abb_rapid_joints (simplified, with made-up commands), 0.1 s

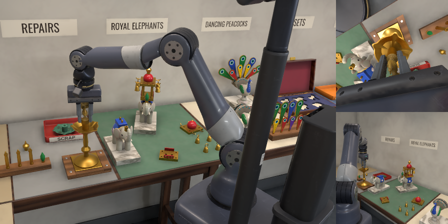R joints -24 43 58 0 79 55, 562 229 204, 0 0 -100, 50 87 0, 26. Torso joints 482. Base. Camera -399 838 807, 61 -66 -45, -70 -71 8
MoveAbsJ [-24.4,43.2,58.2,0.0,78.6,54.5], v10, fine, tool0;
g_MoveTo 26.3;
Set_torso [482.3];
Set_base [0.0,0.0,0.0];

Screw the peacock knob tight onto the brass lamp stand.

MoveAbsJ [-24.4,43.2,58.1,-0.1,78.7,54.5], v20, fine, tool0;
g_MoveTo 56.4;
Set_base [0.0,0.2,0.0];
